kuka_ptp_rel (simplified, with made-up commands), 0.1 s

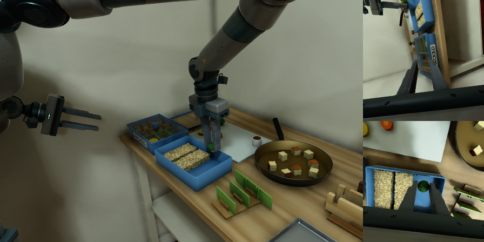R joints 49 94 -93 124 -121 53 90, 304 -546 86, 5 -5 -100, -75 -66 0, 31. L joints -7 8 -42 130 21 -58 74, 375 -139 157, 42 -79 -45, -25 37 -89, 30. Torso joints 867. Base. Camera -441 -532 512, 91 10 -41, 7 -99 -9

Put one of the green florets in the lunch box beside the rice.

R: PTP_REL {A1 -0.61, A2 -0.49, A3 -0.82, A4 0.64, A5 -4.14, A6 0.25, A7 3.29}
R: GRIP(27.7)
